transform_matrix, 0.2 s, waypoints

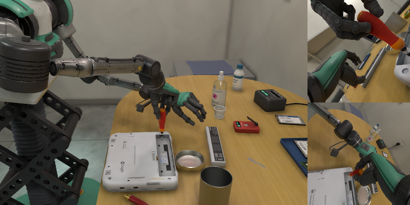R 486 -165 126, -1 -2 -100, 58 81 -2, 15, tips 14 31 124, 23 58 124, 7 63 124, -10 43 56, -22 42 51. L 617 -116 70, 68 -27 -69, -45 59 -67, 44, tips 15 -17 124, 23 -76 125, 6 -76 125, -10 -40 66, -22 -39 59. Camera 439 -1012 574, 2 90 -43, 100 -3 0
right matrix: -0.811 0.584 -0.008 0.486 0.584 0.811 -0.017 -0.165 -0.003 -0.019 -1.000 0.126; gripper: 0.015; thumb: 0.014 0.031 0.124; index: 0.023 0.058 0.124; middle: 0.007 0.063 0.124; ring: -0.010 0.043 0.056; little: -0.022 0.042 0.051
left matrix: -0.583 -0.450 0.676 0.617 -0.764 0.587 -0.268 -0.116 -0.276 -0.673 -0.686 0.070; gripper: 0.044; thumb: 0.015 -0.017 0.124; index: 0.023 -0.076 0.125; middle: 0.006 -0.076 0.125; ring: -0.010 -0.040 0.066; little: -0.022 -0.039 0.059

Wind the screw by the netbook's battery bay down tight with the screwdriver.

right matrix: -0.087 0.996 -0.014 0.488 0.996 0.087 -0.015 -0.165 -0.013 -0.015 -1.000 0.123; gripper: 0.000; thumb: 0.020 0.058 0.114; index: 0.021 0.050 0.122; middle: 0.005 0.046 0.116; ring: -0.010 0.043 0.055; little: -0.021 0.041 0.051
left matrix: -0.588 -0.451 0.671 0.617 -0.758 0.597 -0.264 -0.116 -0.282 -0.664 -0.693 0.070; little: -0.021 -0.039 0.060
